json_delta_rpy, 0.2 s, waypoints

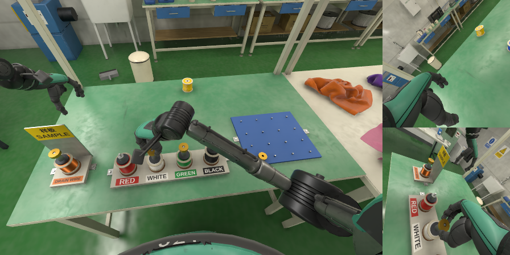R 383 72 118, -1 1 -100, 68 73 0, 22, tips 15 28 124, 24 65 125, 5 65 125, -10 40 63, -21 39 57. L 585 343 169, 1 0 -100, -96 29 -1, 74, tips 15 -2 125, 23 -91 125, 7 -91 125, -10 -40 66, -22 -39 59. Base. Head -8 49. Camera 95 -11 570, 62 -9 -78, -13 -99 1

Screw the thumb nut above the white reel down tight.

{"right": {"position": {"x": 0.6, "y": 1.0, "z": -0.3}, "rotation": {"roll": 0.0, "pitch": -0.1, "yaw": -9.4}, "grip": 0.08, "thumb": {"thumb_x": 5.1, "thumb_y": 39.0, "thumb_z": -18.6}, "index": {"index_x": -3.2, "index_y": -23.0, "index_z": -8.9}, "middle": {"middle_x": -0.1, "middle_y": -19.0, "middle_z": -8.6}, "ring": {"ring_x": -0.1, "ring_y": 0.3, "ring_z": -2.3}, "little": {"little_x": 0.3, "little_y": 0.6, "little_z": -2.1}}, "left": {"position": {"x": 0.2, "y": 0.2, "z": -0.2}, "thumb": {"thumb_x": 0.1, "thumb_y": -0.7, "thumb_z": 0.0}, "index": {"index_x": 0.0, "index_y": -0.2, "index_z": 0.0}, "middle": {"middle_x": 0.0, "middle_y": -0.2, "middle_z": 0.0}, "ring": {"ring_x": 0.0, "ring_y": 0.0, "ring_z": 0.1}, "little": {"little_x": 0.2, "little_y": -0.1, "little_z": -0.1}}, "base": {"forward": -0.1, "left": -0.1, "turn_left": 0.0}, "head": {"pan": -0.1, "tilt": -0.1}}
